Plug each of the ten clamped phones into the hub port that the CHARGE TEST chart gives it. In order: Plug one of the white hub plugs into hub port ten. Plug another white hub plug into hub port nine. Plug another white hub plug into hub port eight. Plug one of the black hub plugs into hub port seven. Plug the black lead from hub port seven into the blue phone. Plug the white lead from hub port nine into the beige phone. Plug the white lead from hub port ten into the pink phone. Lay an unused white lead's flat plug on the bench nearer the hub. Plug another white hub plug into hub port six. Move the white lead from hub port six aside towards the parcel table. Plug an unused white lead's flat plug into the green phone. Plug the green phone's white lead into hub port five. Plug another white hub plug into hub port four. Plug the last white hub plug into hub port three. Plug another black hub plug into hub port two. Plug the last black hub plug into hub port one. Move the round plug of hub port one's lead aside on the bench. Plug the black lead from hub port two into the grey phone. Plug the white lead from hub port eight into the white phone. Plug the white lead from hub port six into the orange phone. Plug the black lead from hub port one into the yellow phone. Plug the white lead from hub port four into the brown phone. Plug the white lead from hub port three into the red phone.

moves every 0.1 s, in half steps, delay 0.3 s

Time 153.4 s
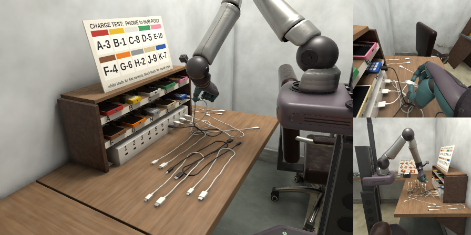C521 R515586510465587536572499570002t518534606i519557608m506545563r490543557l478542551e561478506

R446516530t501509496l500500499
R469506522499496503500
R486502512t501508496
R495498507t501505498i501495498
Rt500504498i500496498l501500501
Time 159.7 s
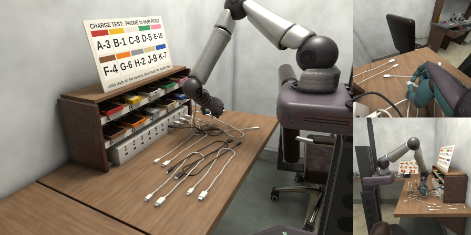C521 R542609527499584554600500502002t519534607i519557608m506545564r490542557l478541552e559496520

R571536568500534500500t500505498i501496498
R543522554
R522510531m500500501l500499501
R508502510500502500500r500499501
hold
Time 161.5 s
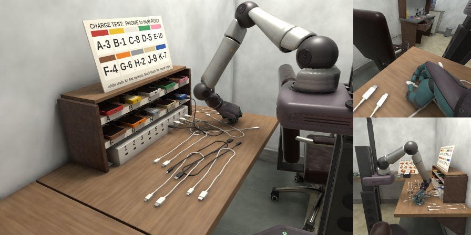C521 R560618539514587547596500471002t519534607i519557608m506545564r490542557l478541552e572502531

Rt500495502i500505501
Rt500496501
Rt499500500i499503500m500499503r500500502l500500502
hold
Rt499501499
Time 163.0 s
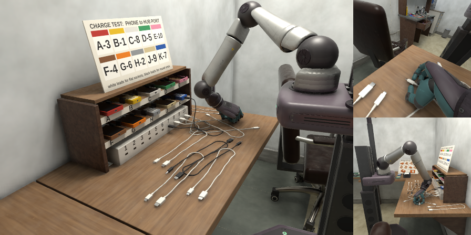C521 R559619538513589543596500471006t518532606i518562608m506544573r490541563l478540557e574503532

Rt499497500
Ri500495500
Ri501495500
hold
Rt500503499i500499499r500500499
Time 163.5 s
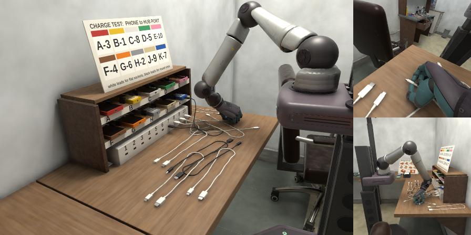C521 R559619538513589543596500471001t518533606i519555608m506544574r490540566l479539560e574503532

Rt500506498i500497497m500500497r500500497l500500498
Rt501510496i501493495l501500497
Rm500500497r500500497
Rm500500497r500500497l501501497
Rm500500497r500500497
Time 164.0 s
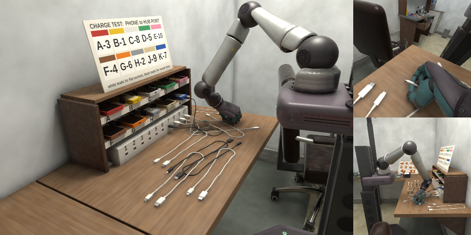C521 R559619538513589543596500471000t518535605i519553607m506544571r490540564l479539557e574503532

Rm500500497r500500497l500500498
Rm500500497r500500497l500500498
hold
Rm500500497r500501497l500501498
R504498498500510500500
R506492499500526500500m500500497l500501498
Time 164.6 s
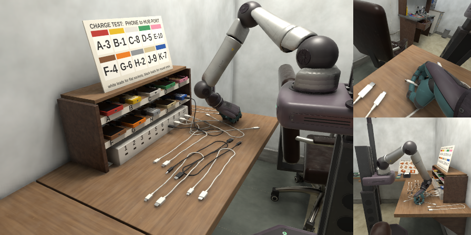C521 R559619538513589543596500471000t518535605i519553607m507544567r490540559l479540553e574503532

R514488497502550499500t500506498i501493497m500501498r500501499
R523488496502574499500t500504499i501496498m500501498l500501499e539516522
R531492494500594500500t500503499r500502499
R536496494501606502500t501504498
R535500492501610502500t501505498i501495497
R535500492500608500500t501506498i501494497
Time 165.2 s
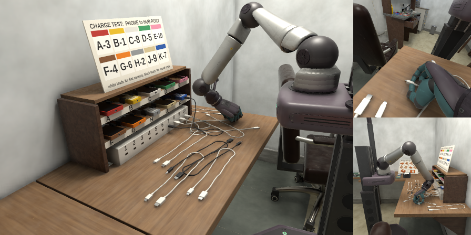C521 R562617537527589537581500442000t517535606i519553608m507545563r490542557l478541551e580505535

R528502494498596501500t501506497i501493496
R521502497498580501500t501507497i501492495
R510502497501540497500t501506497i501493495
R499502498502490492500t500505498i501495497
R493502495501448490500t500504499i501496498m500500501
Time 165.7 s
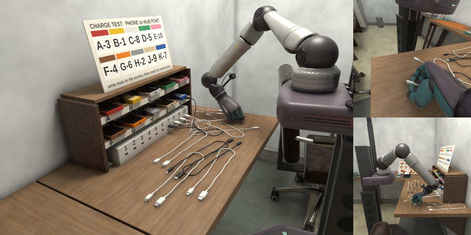C521 R570617534545589507516500401000t518536606i519553608m507545563r490543556l478541551e596508540

R490504494501426493500
R493504495501434497500t501503499i501497498m500500502r499499501l500500501
R496502497502460499500t500498500i499503499m500499505r500498504l500500503
Rt500494501i498510499m500499508r500498508l501498507
R502498499t500492501i498512500m499501507l501499505
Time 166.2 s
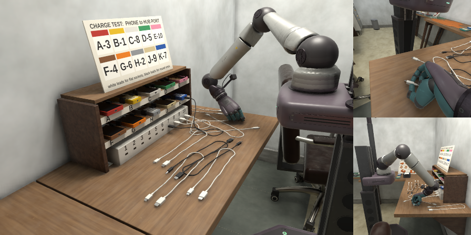C521 R569618534547587516534500406000t517536606i519554608m507545563r490543556l478541551e587508538

Ri499510500m500500502r500499505
Rm500500502r500500502l500500502
Ri500501500m500500502r500500502
Rm500499503
R502494499l500499501
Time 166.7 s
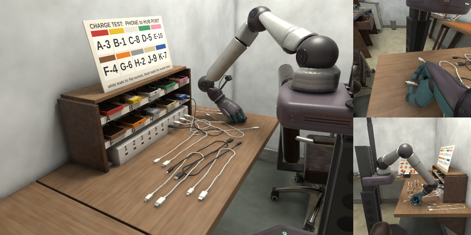C521 R569619535545587522544500410012t517528607i517566608m506544571r490540564l479540557e585508537

R502484499
R489470492t500502499i500498499
R466456480t500505498i500496498m500500499r500500498l501500499e491482491
R457458476t500502499i500498499m500501500r500499500l501500500
R470472482t500504499i500496499m500500498r500500498l501500499
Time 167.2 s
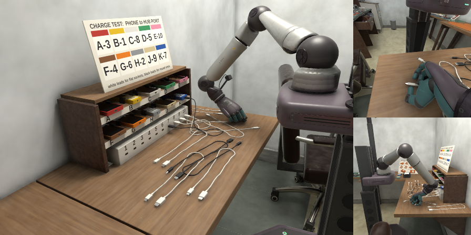C521 R569617535545587522544500410012t517528607i517566608m506543574r490541566l478539559e586506537

R489488492t500498501i500501501m500500501r500500501l500500501
Rt500501500i500498500m499500500r500501500l499500500
Rt500499501i500501501m500500502r500500501l500500501
hold
hold
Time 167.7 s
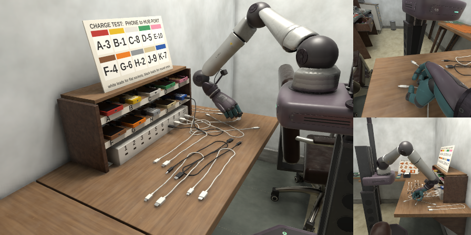C521 R563611531545587522544500410007t517531606i518563607m506543573r490540565l479539559e584504536

Rt500499500
R502500499500494500500t500505500i500495500
R507504501500484500500
R517510507499474498500t500504500
R527516517499468498500t500502500i500497500
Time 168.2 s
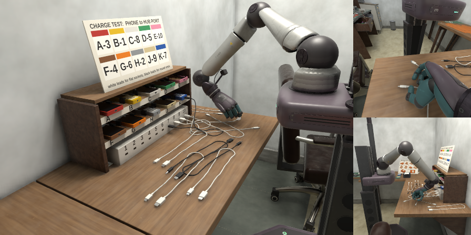C521 R563611532545587522544500410008t517531606i518563608m507543574r490540566l479539559e584504536

R530518522500466500500
R520520516500466500500t500499500i500498500
R511516508500470500500t500499499i500498499m500500499
R501512502t500501500i500499500m499500500
R500506500t500502499i500498499
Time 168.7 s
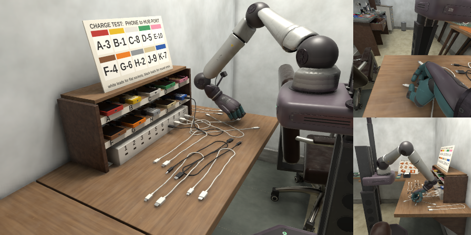C521 R567614535540587531562500421000t517536606i518558608m507543574r490540566l479539559e583504535

R500504500t500502500i500500501
R498504501t500502499i500498499
R496506502t500501501i500501501
R498506501
R500506500
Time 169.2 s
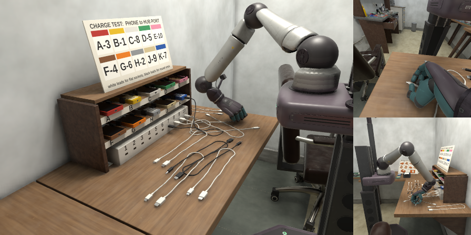C521 R567616536536586535570500428000t517537606i519556608m506543574r490540566l479539559e581505535

R500502500
R500492500i500499499
R492480490t500492501i499507499
R473464471t500490501i498508499
R466462462t500492500
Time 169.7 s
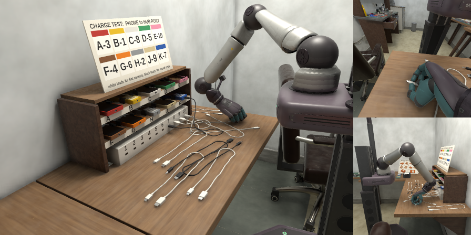C521 R567617536536586535570499428000t517537607i519558609m506543574r490540566l479539559e580505535

R473472471t500498499i500502500
Rt500501499i500499500
hold
hold
hold
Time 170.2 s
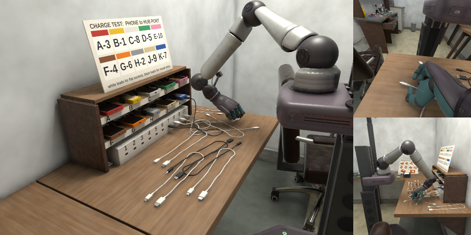C521 R562611532536586535570500428010t517529607i518565608m506543574r490540566l479539559e578502533

hold
R512506505501494502500t500504500i500495500
R523512513501490502500
R529518520t500504500i501495500
R526520522i501495500
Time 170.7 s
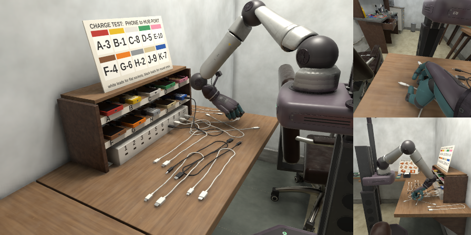C521 R562611532536587535570500429008t517530607i518564608m506543574r490540566l479539559e578502533

R516518516t500502500
R508512510t500498500i500499500
R500508504t500501498i500497498m501500499l500500499
R499506503t500503500i500499500m501500500l500500501
R496506502t500502499i500497499l500500499
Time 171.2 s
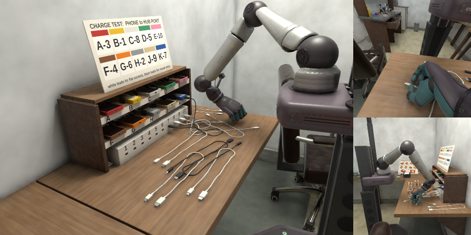C521 R566615536534587536573500431001t517534607i519557608m506543574r490540566l479539559e580503534

R498506501t501504498i501495498m500500498r500500497l500501498
R498506501t500500499i500499500m500501500r499500500l501500500
R500506500t500503499i500497499m500501499r500500499l500500499
Rt501506498i501495498m500500497r500500497l500500498
Rt500505498r500500497l501500497
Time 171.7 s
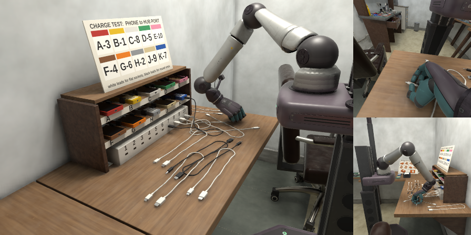C521 R566617536534587536573500431000t518536605i519555607m507543573r490540564l479540558e579505534

Rm500500497r500500497l501501497
Rt500503499i501495498m500500497r500500497l501501498
Ri500496498m500500497l500500498
Rt499502499i500497498m500500498l500500499
R502498499t500501500i500499500m500500501r500500501
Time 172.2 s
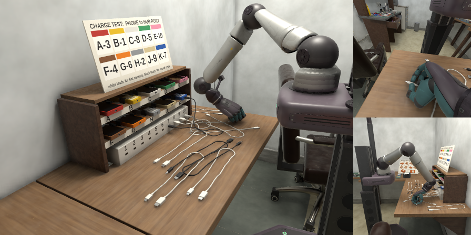C521 R566617536534587536573500431000t518537605i519556608m507544569r490540561l479540555e579505535

R502494499t500499500i500501500m500500502l500500501
R504488495t500498500i500502500
R509484491r500500501
R515486485t500499501i500503500m500500503r500500502l500500502
R516494484m500500504r500500503l501499502
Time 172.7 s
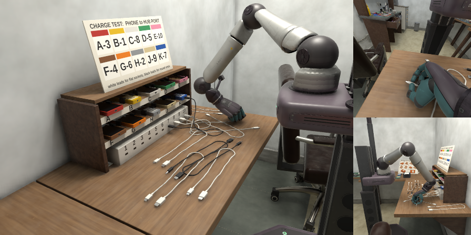C521 R566617536534587537573500431000t518537605i519556608m507543569r490540561l479540555e579504534

R514502488r500501503l501499503
R508506493t499500501i499500500m500500503r500500502
R502506499r500500502l500500502
R498504501
R496504505t499498501l500500501
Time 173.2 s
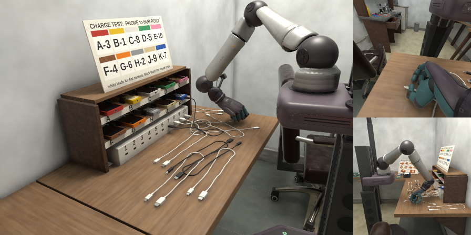C521 R568615534534587537573500431001t518535606i519560608m507543573r490540564l479539558e581502534

R494506506
R494508506
R496510505t499496502
R496510505
Rt498494504
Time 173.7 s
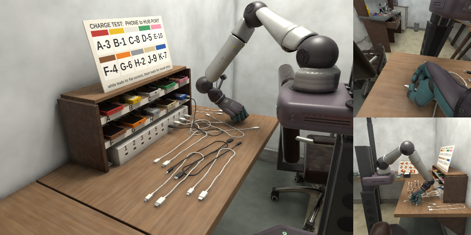C521 R567616535534587537573500431000t519538604i518559608m507543574r491540566l479539559e580503534

R497508504t497493505
Rt496492505
hold
Rt495491506
R500508500t495491507
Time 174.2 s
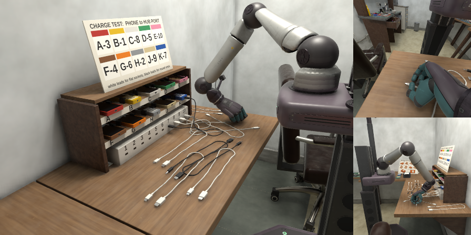C521 R566617536534586537573500431000t519538603i518559608m507543574r491540566l479539559e579504534

Rt495491507
Rt495490507
R500508500t496492505
R500504500498498501500t498496502i500498499m499500500
R501498502t499500500i501495497m500500497r500501498l500501498e506504503
R497492504t499503499i501493496r500500497l501500497
R496490505t499497503i500502501m500500501r500500501l500500501
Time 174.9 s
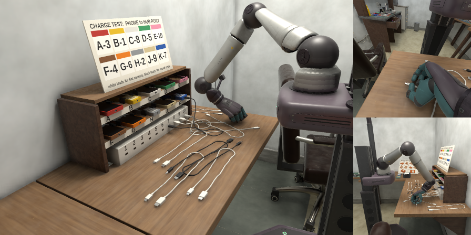C521 R566616535534587537573500431000t519537604i518559608m507543574r491540566l479539559e579504534

R490490510l500500502
R486494512l500500502
R490496510
hold
hold
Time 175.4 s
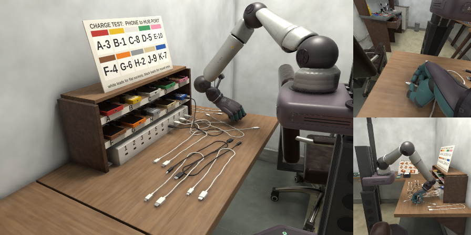C521 R564615537534587536573500432002t518534607i519559608m506543574r491540566l479539559e580504534

hold
hold
hold
R503500496
R504502495
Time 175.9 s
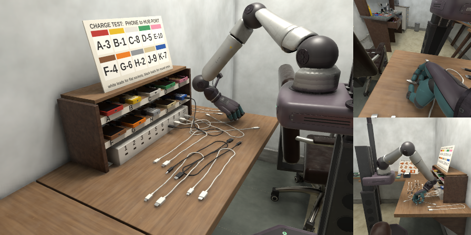C521 R564615538534587536573500432002t518534607i519560608m506543574r491540566l479539559e579504534

R503504496
R500504500
R496504505
R494502506
R494504506i499501501
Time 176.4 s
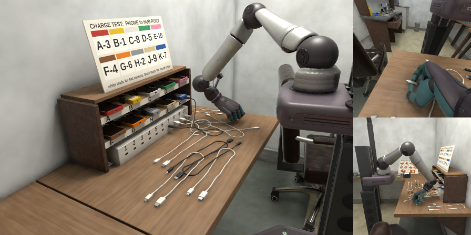C521 R564615538534587536573500432002t518534607i519559608m506543574r491540566l479539559e579505534

R496504505
R496504505t500501499
R496504505
R495504503
R496504502
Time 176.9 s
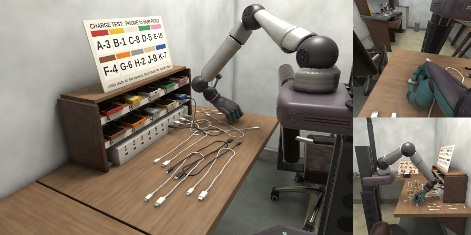C521 R563616539534587536573500432003t518533607i518560608m506543574r491540566l479539559e578506535

R498504501
hold
hold
hold
R504500495502494499500
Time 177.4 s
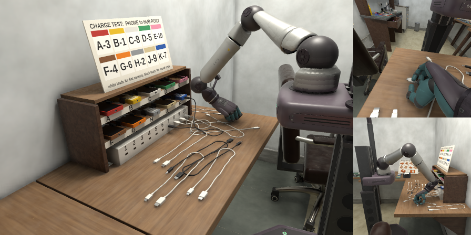C521 R562617540534587536573500432002t518534606i518560608m506543574r491540566l479539559e578507535

R508500493502488499500
R509500491
R510500490
R510500490
R510500490
R507502492
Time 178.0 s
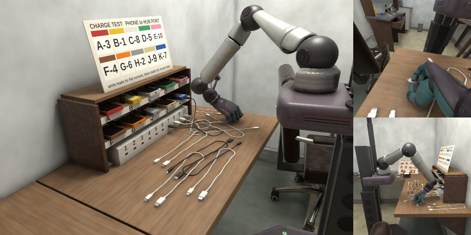C521 R563617539532586538577500436002t518534606i518559608m506543574r491540566l479539559e577506534

R506502494
R503504496
R502506499
hold
hold
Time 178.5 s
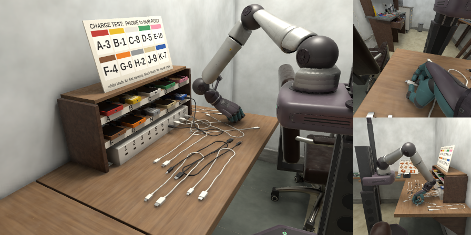C521 R564617537532586539577500436002t518534606i518560608m506543574r491540566l479539559e578505534

hold
hold
R504498498508502511500
R504496498519504522500
R505494497525504530500i500499499
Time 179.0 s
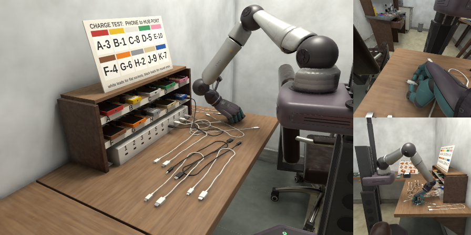C521 R564618537532586539577500436002t518534606i518560608m506543574r491540566l479539559e577506534

R504494495527504533500
R504494495527502533500
R504494495525500530500
R503496496518500520500
R501498497508500511500r499500500
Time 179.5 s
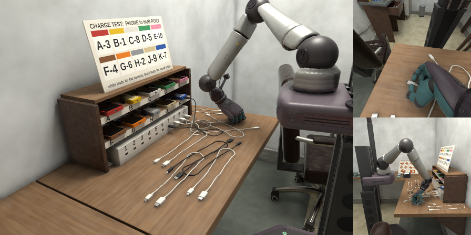C521 R564617538516583553572526436002t518534606i518560607m506543574r491540566l479539559e583497532

Ri500500501
Rt500504501i501496501
hold
Rt500504500i501495500
Rt500500498i500499499
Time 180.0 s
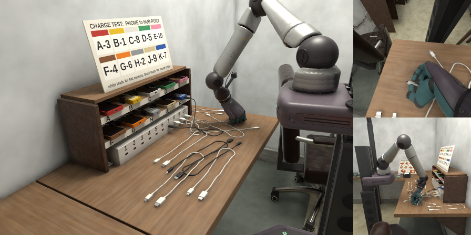C521 R564617538509580559569538439001t518535606i519559608m506543574r490540566l479539559e584493531

Rt500501498i500499499m500500498r500500498l500500498
Rt500502498i500499499m500500497r500500497
R502500499499500498500m500500497l500500497
R500502500492500490500m500500497r500500497
R498504501484500484500m500500497r500501498l501501498
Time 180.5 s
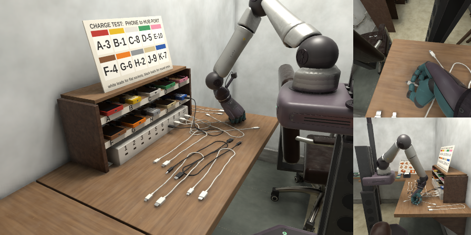C521 R564617538509580559569538439000t518536606i519555607m506543572r490540564l478539558e584493531

R499506503478500476500r500501498
R499508503476500472500
R498508501475500470500e477554517
R498508501476500472500
R500510500481500478500
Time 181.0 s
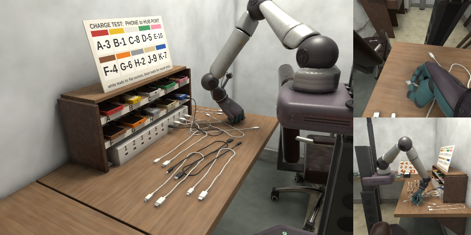C521 R564617538519585550573522435000t517535606i520553606m506543569r490541561l479540555e582498533

R500510500486500483500
hold
R502508499495500496500
hold
hold
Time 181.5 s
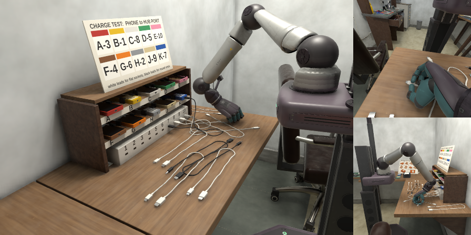C521 R564618538533586538575501434000t517535607i520552604m506543569r490541561l479540555e578506535

hold
R502500499
hold
R502500499
hold
R502498499
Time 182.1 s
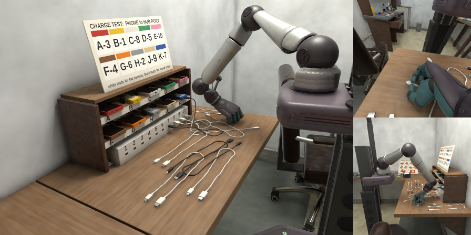C521 R563618538533587537575500434000t517535606i520553605m506543569r490541561l479540555e578506535

hold
R502500499
hold
Rt500502499
R502498499
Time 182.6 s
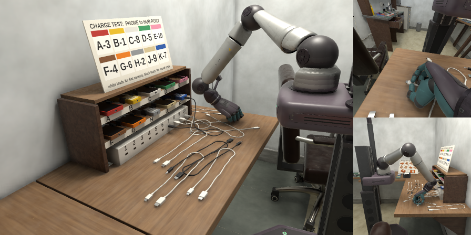C521 R563618538533587537575500434000t518536606i520554606m506543569r490541561l479540555e578506535

hold
hold
Ri499499500
Rm500501499
R501504497i499500501m500501500
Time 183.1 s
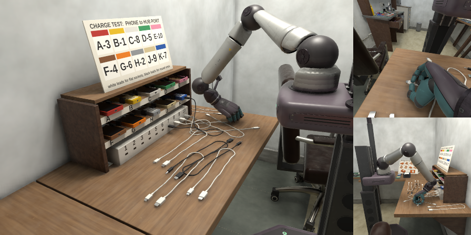C521 R563617538533587537575500434000t518537606i519554606m506543569r490541561l479540555e578506535

R503510496t500499500i499503501m500500502r500500502l500500502
R503512496t500498501i499505502m500500505r500499504l500499504
Ri499506502m500500505r500499505
Ri498508504m500499503r500500502
Rt500499500i498508505m500500502r500500501
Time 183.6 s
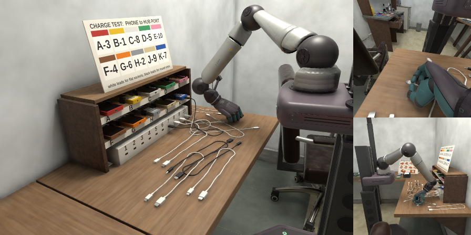C521 R564618538533587537575500434000t517536606i519553605m506543570r490540563l479540557e578506535

R501508497i498509506
R502508495i498509506
Ri498509507
R501508497i498510507
R500508500i497510508
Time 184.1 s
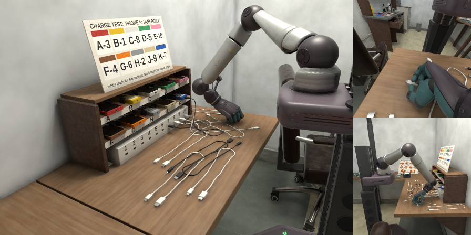C521 R564618538533587537575500434000t517535606i519556604m506544574r490540566l479539559e578506535

R500508500i497510508
Ri497510508
Ri497511508
hold
Rt500503500i498507507
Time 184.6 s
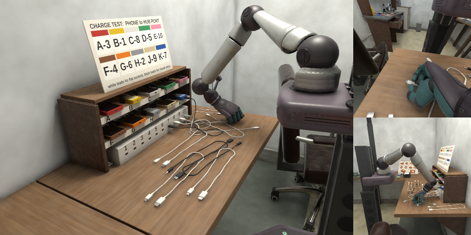C521 R563618538533587537575500434001t517534606i519558606m507544574r490540566l479539559e577506535

R502508499t500505500i500499503
R500506500i500497502
R500504500t500499500i500497502
Ri500497502
R503504501502508499500i500497502
